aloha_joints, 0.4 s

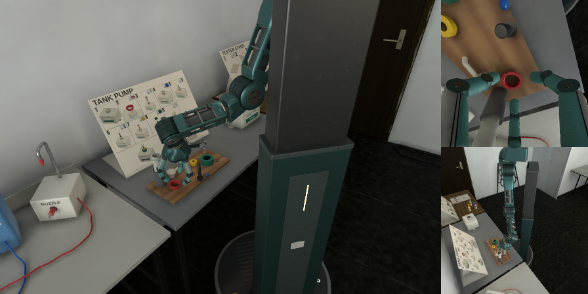R joints -103 15 68 -37 -102 -56, 71 365 61, 5 9 -99, -94 35 -1, 56, tips 0 -36 152, 32 18 152, -31 18 152. Torso joints 823. Base. Camera -737 350 692, 83 -15 -54, -20 -98 -3
[-1.802, 0.265, 1.180, -0.642, -1.772, -0.973, 0.38, 0.000, -0.036, 0.152, 0.032, 0.018, 0.152, -0.031, 0.018, 0.152, 0.823, 0.000, 0.000, 0.000]

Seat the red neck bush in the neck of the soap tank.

[-1.784, 0.312, 1.031, -0.638, -1.679, -0.927, 0.38, 0.000, -0.037, 0.152, 0.032, 0.018, 0.152, -0.031, 0.018, 0.152, 0.823, 0.000, 0.000, -0.001]
